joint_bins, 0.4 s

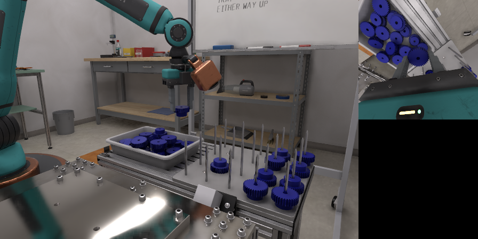R joints -10 15 105 1 59 60, 748 129 145, 0 2 -100, 77 64 2, 50. Camera 960 -615 300, -27 93 -25, 96 28 -1

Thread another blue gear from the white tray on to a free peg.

131 156 86 126 143 87 98
